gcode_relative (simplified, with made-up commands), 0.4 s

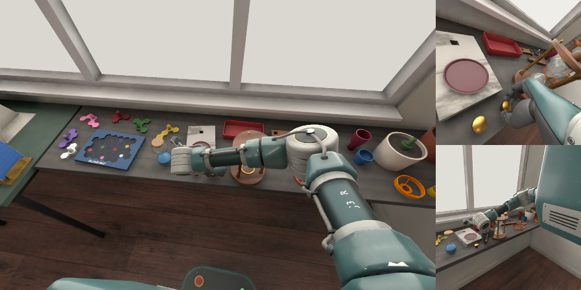R 467 93 25, 1 2 -100, 69 -72 0, 19, tips 15 31 124, 24 64 125, 6 64 125, -10 43 56, -22 42 51. Base. Camera 126 12 664, 59 11 -80, 18 -98 0

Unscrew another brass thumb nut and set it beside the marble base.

G91 G1 X0.0 Y0.0 Z0.0 A0.0 B0.0 C0.0 S21.3
M100 (thumb) 0.1 -11.7 2.7
M100 (index) 1.0 4.1 1.0
M100 (middle) 0.1 5.7 1.2
